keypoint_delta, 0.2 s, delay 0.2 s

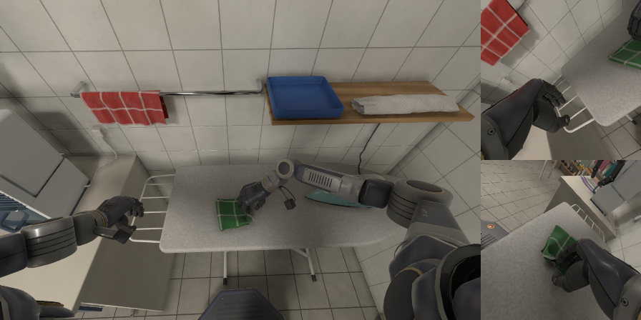R 44 681 326, 0 100 0, -98 0 -19, 24, tips 15 27 124, 21 66 125, 4 66 125, -13 67 122, -27 69 109. L -311 552 226, 0 100 3, -7 3 -100, 26, tips 15 -26 124, 21 -67 125, 4 -68 125, -12 -68 121, -28 -70 109. Base. Camera 1583, 0 77 64, 100 0 0

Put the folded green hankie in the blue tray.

R498484500520500504478500495t500489500i500511500m500511500r500511500l500511500 L500500500500500504500500495t501501500i500500501m500500500r500501501l501501500 B500500500
